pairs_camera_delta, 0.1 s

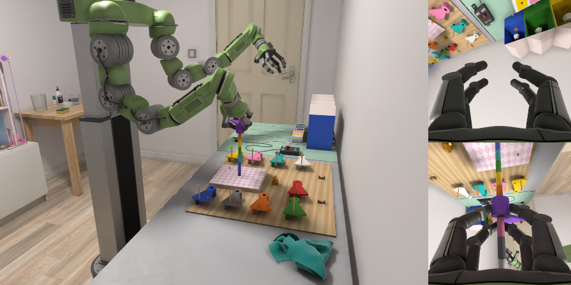R 102 -71 1151, 32 45 84, -90 -14 42, 23, tips 18 -18 146, 18 21 146, -18 5 145, -18 -5 145. L 324 -377 1564, 47 83 -29, 76 -21 62, 43, tips 18 30 147, 18 -29 146, -18 -30 147, -18 30 146. Base. Camera 1310, -1 -95 -31

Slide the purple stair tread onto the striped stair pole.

R: position x=-1 y=+34 z=+13 rotation rx=-0.2 ry=-12.4 rz=-4.0 grip=-15 thumb thumb_x=+0 thumb_y=+23 thumb_z=-11 index index_x=+0 index_y=-33 index_z=-16 middle middle_x=+0 middle_y=-28 middle_z=-18 ring ring_x=+0 ring_y=+28 ring_z=-18 | L: position x=+0 y=+0 z=+0 rotation rx=+0.0 ry=+0.0 rz=+0.1 thumb thumb_x=+0 thumb_y=+0 thumb_z=+0 index index_x=+0 index_y=+0 index_z=+0 middle middle_x=+0 middle_y=+0 middle_z=+0 ring ring_x=+0 ring_y=+0 ring_z=+0 | base forward=+0 left=+0 turn_left=+0.0
